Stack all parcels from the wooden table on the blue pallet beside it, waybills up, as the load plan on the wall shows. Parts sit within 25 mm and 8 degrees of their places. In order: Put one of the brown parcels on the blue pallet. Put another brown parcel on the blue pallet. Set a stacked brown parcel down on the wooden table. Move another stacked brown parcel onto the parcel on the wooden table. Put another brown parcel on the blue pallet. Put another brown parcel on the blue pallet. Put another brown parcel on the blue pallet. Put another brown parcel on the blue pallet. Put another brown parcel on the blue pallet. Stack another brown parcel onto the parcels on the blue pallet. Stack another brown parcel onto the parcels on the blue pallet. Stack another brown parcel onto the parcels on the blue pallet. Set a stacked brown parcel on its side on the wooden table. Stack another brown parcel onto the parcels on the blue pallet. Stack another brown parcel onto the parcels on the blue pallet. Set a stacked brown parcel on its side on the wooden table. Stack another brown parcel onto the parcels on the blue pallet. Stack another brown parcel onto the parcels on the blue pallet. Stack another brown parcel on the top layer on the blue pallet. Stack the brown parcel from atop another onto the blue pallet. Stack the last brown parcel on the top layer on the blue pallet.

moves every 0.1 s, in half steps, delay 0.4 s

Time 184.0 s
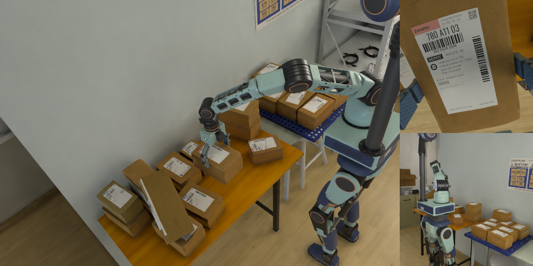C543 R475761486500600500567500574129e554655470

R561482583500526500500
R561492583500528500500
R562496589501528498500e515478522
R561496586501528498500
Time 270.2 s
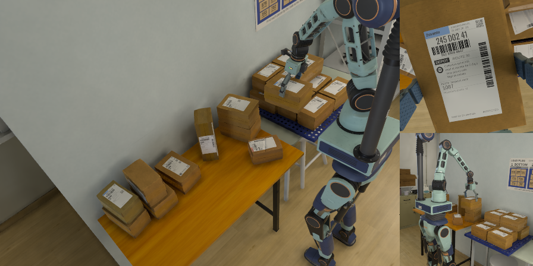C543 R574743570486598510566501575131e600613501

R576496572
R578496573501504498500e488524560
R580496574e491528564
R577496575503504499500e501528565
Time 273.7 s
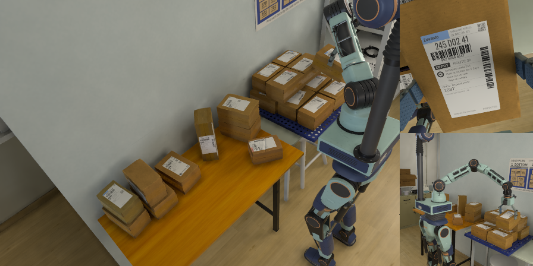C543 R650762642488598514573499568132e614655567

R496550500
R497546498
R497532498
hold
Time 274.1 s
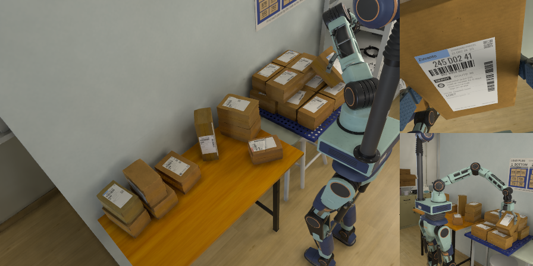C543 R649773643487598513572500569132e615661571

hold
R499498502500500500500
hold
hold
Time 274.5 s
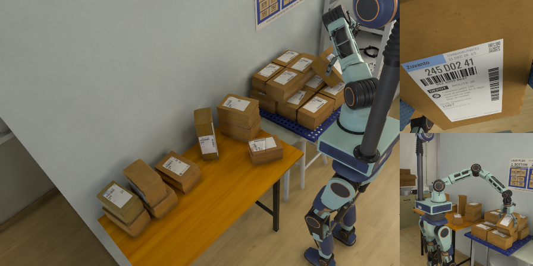C543 R649778644488598513572500569132e616664572

R500500500
hold
R504500498498500499500
R510494490495500497500
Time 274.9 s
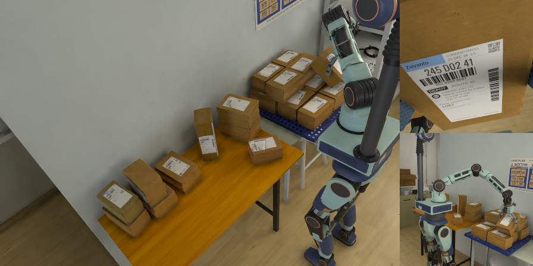C543 R649778644488598513572500569131e616664572

R518488480492500493500
R518484480493500492500
R518484480492500491500
R511490488491500492500
R505494496489500491500
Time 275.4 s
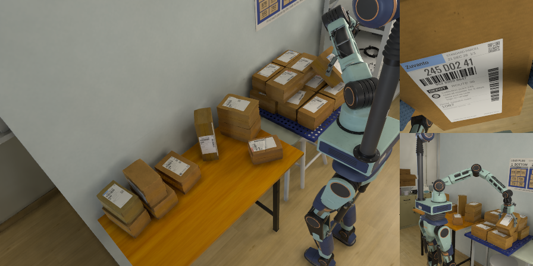C543 R650778643489599511572500569131e615664572

R501498498490500490500
R499498497490500490500
R499500497490500490500
R500500500490500490500
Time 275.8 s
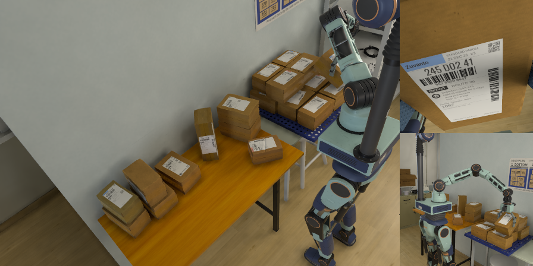C543 R653776639496600505572500569131e613664572

R501500498490500490500
R499498497489500491500
R499500497489500491500
R500500500492500491500
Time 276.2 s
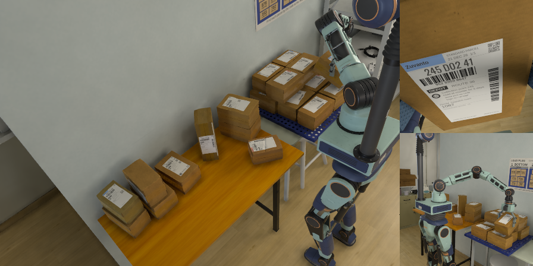C543 R653776639504600496572500569131e610669573

R498500499490500490500
R498498499490500490500
R501500498492500491500
R501500498489500491500
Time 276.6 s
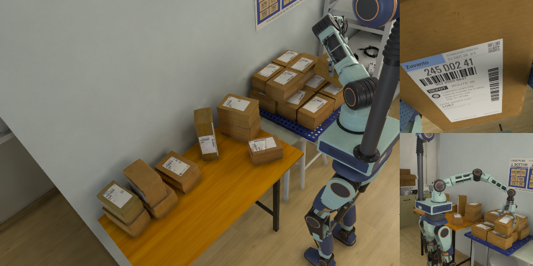C543 R653777638512598486572501569131e608675575

R500500500489500491500
R501500498490500490500
R501498498492500491500
R498498499492500493500
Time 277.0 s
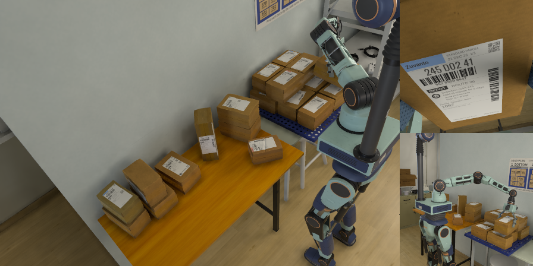C543 R653777638520596479573500569131e607682577

hold
hold
hold
R500496500
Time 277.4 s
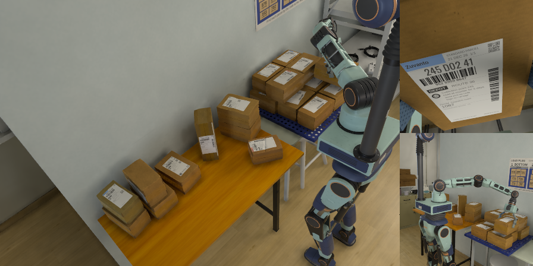C543 R654778638528591470573500569131e609691578

R500500500
R496514502
R495526504
R497530505
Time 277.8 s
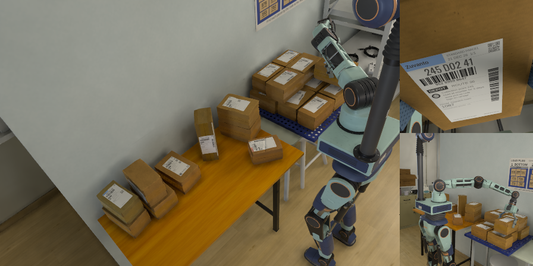C543 R653778638528591469573501569131e609691578

R498526503
R496522502
R497518501
R498510499
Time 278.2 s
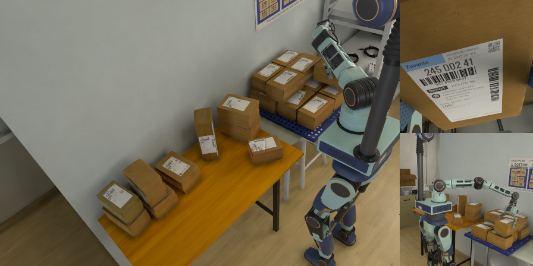C543 R653782638528591469573501569131e610694579

hold
hold
R499498502500500500500
hold
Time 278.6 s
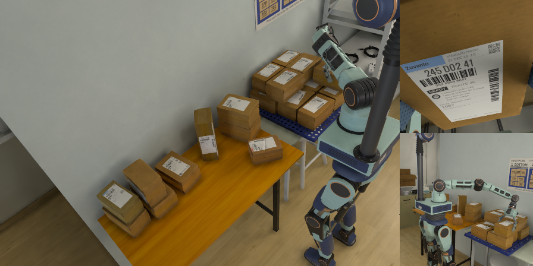C543 R653787639529591470573500569131e611697579

hold
hold
R500496500
hold
hold
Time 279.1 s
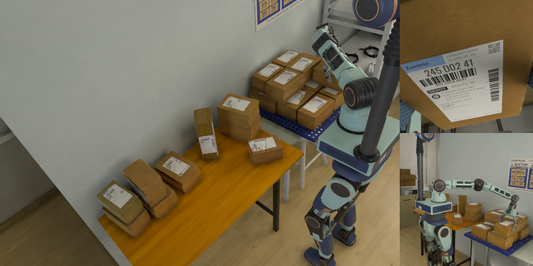C543 R653787639529591470573500569131e611697579

hold
R500500500500500500510
hold
hold
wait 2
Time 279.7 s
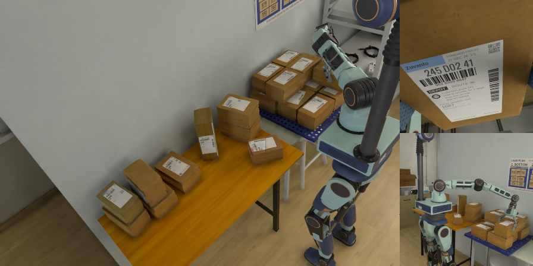C543 R653786639529591470573500569131e611697579

R501496498504500505500
R501490498508500509500
R499478497511500513500
R499468497514500515500
R501462498517500514500
